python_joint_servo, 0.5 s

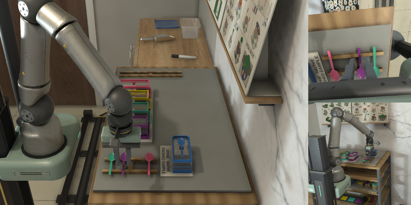R joints 20 7 -15 125 4 49 52, 353 -204 54, 0 3 -100, -100 0 0, 22. Torso joints 417. Base. Camera 457 -1049 799, -1 85 -53, 100 1 0
arm.servo_j([0.348, 0.129, -0.262, 2.180, 0.078, 0.860, 0.915])
arm.gripper.move(0.022)
torso.move(0.417)
base.move(0.000, 0.000, 0.000)

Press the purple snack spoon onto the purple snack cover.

arm.servo_j([0.352, 0.162, -0.259, 2.204, 0.100, 0.806, 0.895])
